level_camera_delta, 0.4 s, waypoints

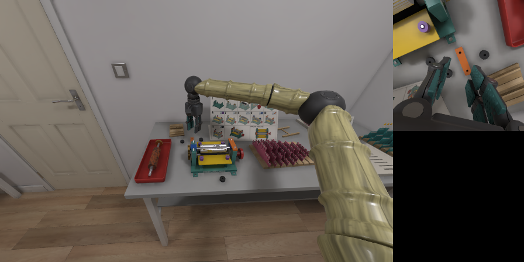R -14 393 632, 0 100 -1, -81 0 59, 39. Base. Camera 510, 0 55 83, 100 0 0

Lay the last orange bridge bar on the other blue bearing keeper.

R487568510501428500500 B500500500
